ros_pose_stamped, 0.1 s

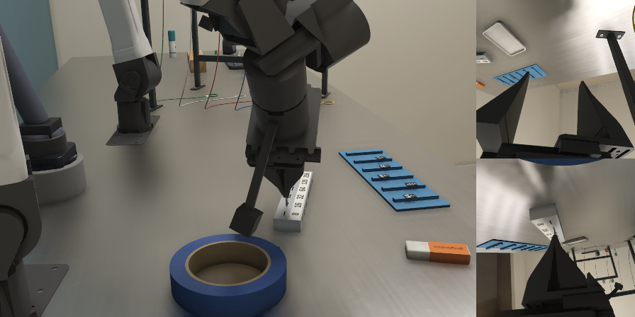R 328 -104 40, 13 66 -74, -98 21 1, 0. L 333 238 136, 40 -18 -90, 49 87 4, 75. Camera 287 -673 287, -3 94 -34, 100 2 -3
right_pose: {position: {x: 0.3275, y: -0.1040, z: 0.0396}, orientation: {x: -0.584, y: 0.727, z: 0.231, w: 0.276}}
right_gripper: {position: 0.0000}
left_pose: {position: {x: 0.3326, y: 0.2383, z: 0.1364}, orientation: {x: 0.251, y: 0.941, z: -0.037, w: 0.223}}
left_gripper: {position: 0.0750}

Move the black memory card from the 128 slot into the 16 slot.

right_pose: {position: {x: 0.3284, y: -0.1036, z: 0.0372}, orientation: {x: -0.584, y: 0.729, z: 0.232, w: 0.272}}
left_pose: {position: {x: 0.3326, y: 0.2383, z: 0.1363}, orientation: {x: 0.251, y: 0.941, z: -0.037, w: 0.222}}
